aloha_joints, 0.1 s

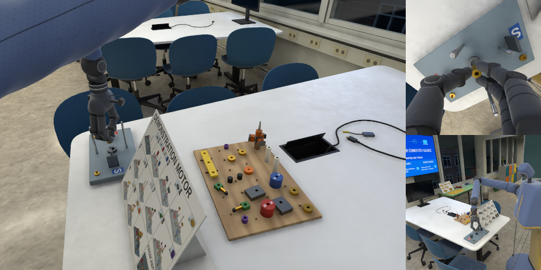R joints 107 17 -117 111 -65 9 -13, 659 16 94, -3 0 -100, -97 -26 3, 6, tips 0 -13 176, 15 15 178, -15 15 178. Torso joints 621. Base. Camera 123 -710 650, 71 42 -56, 51 -86 -1
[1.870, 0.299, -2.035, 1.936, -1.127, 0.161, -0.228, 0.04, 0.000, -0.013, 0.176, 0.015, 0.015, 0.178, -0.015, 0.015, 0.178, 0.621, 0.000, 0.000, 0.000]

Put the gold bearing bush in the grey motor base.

[1.865, 0.298, -2.036, 1.927, -1.126, 0.168, -0.236, 0.00, 0.000, -0.005, 0.173, 0.015, 0.009, 0.176, -0.015, 0.009, 0.176, 0.620, 0.000, 0.000, 0.000]
